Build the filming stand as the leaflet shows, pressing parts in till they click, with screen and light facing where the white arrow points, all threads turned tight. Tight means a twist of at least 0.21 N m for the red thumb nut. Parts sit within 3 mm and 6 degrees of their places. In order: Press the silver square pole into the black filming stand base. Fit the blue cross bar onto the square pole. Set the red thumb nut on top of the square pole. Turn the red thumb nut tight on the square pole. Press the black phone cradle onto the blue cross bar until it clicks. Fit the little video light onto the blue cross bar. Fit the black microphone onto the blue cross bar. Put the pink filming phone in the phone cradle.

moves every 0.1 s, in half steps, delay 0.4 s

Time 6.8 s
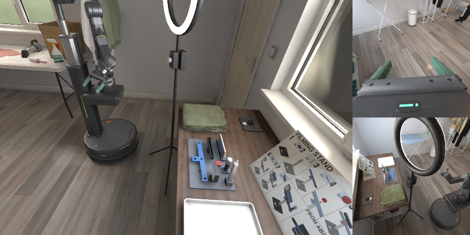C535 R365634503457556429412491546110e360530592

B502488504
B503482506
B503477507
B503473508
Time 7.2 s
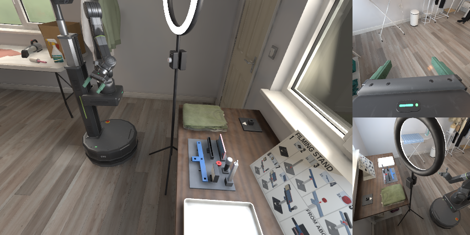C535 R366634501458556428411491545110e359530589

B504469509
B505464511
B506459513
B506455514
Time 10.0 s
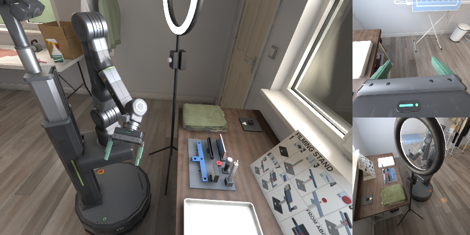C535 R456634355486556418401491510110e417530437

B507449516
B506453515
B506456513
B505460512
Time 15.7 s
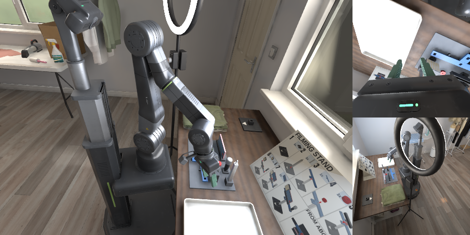C535 R544651354531594487464524590050e475530401

R541508538517516471500
R539508538520516472500
R536506535518514475500
R531504527514512477500
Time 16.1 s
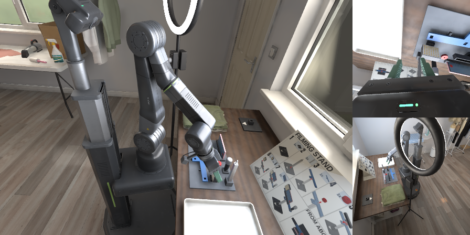C535 R553653362548587494481517597050e477530400

R524502522511510482500
R517500515508506487500
R510500509505502493500
R505500503503500495500
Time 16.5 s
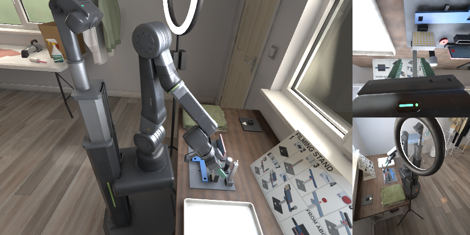C535 R561655369564577497496507600050e482530398

hold
hold
hold
hold
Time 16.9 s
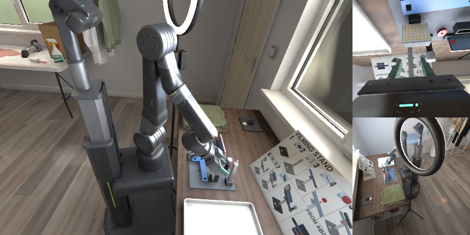C535 R565655372571570498502501600050e486530396

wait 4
R512510498
R522520496
R530528495498502502500
R534530496
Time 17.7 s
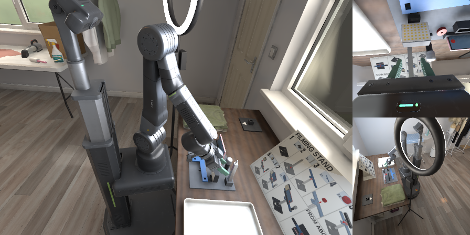C535 R565655373572569499502500600050e487530395

R532530499
R528528497
R522520498
R514514500
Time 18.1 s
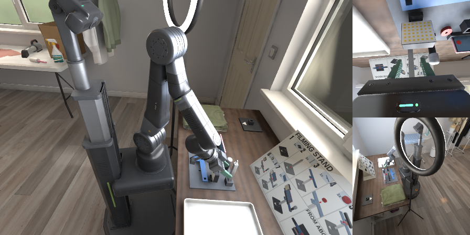C535 R570660372571570497503501600050e494532391

R506506501
R500502502
hold
R498500502500500500460
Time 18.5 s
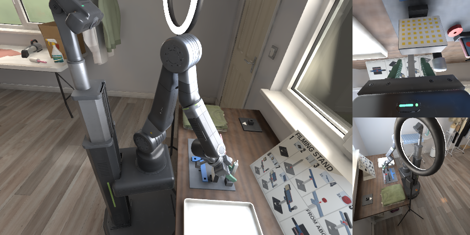C535 R576666371571570497503501600050e505535384

R500498502500500500460
R500498500500500500460
hold
R498500500500500500460
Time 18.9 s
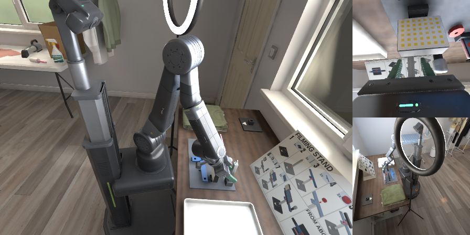C535 R577666371571570497503501600050e507536383

R498500502500500500475
hold
hold
R498498502
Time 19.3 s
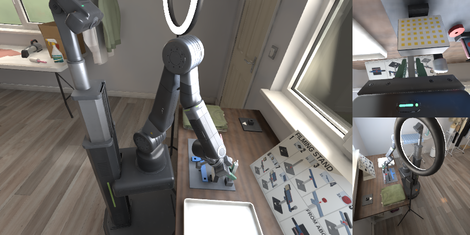C535 R577666371571570497503501600016e507535383

R498484502
R500468502
R500458500
R500456500
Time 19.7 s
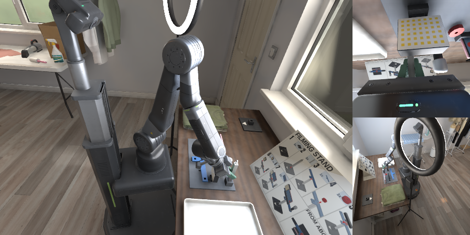C535 R577666371571570497503501600015e507535383

R500458502
R500464500
R500478500
hold
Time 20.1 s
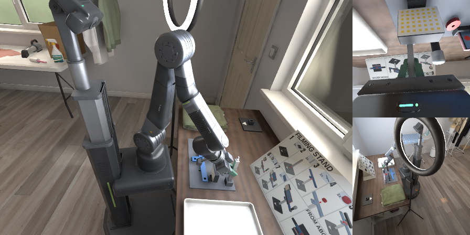C535 R577660371571570498503500600015e500533389

hold
hold
R513500518500494500500
R530500535500486500500
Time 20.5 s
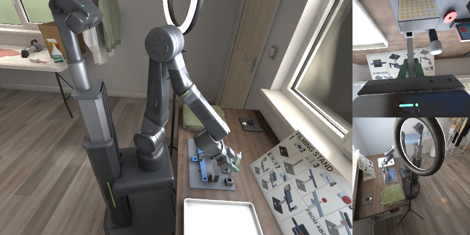C535 R577654371571570497503501600015e492531394

R546500555500478500500
R556500570502472500500
R564500581502468500500
R567500586500466500500
R564498591500464498500
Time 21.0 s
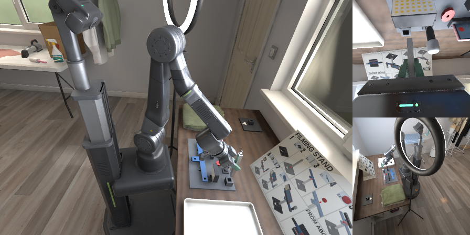C535 R580654375571570501498501600015e494531395

R560498593502464498500
R556498594502466500500
R553500597500464500500
R547500600500464500500
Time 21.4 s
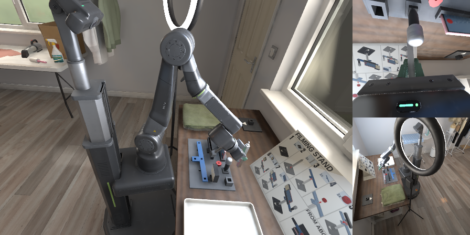C535 R593654391569570517476500597015e504533396

R541500603502464500500
R538498603502466500500
R534498604502466500500
R530498605500466500500
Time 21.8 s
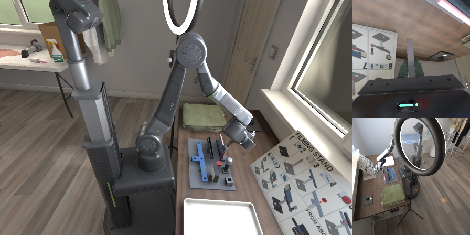C535 R606655412562570535451500587015e515537400

R530500605500466498500
R530498605502464498500
R531498602502464500500
R533498600502466500500
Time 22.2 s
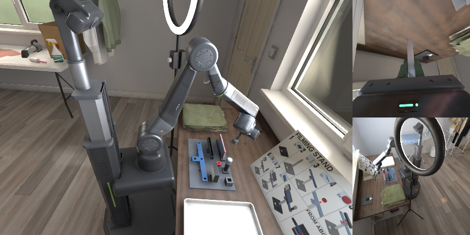C535 R615655435551570550430500572015e524541407

R533500600502466500500
R535500600502466500500
R539498597502466500500
R538498591500468500500
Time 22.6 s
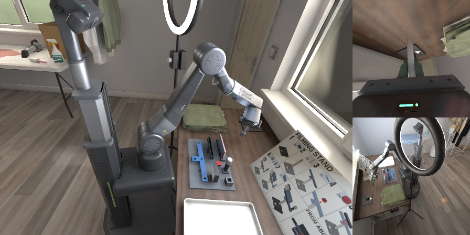C535 R621655458536570562414500551015e534547415

R537500585500470498500
R530498570502476498500
R523498553502482500500
R516496534502488500500
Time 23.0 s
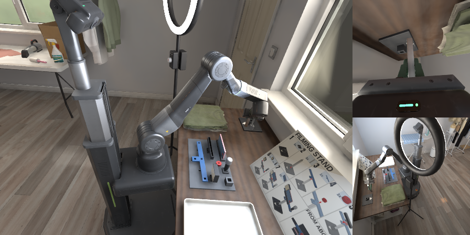C535 R630656479519570569404499527015e545557424

R509498519502492500500
R503498508
hold
hold
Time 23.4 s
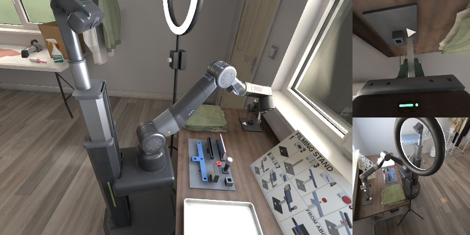C535 R636656495505570571400499508015e553569433

hold
hold
R497496496
R497494496
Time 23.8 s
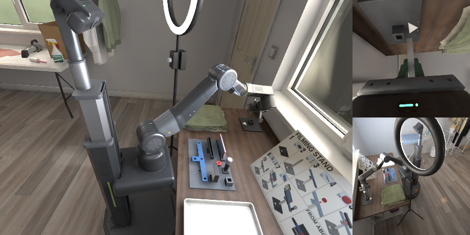C535 R638656498503570572400499505015e555572434

hold
hold
hold
hold
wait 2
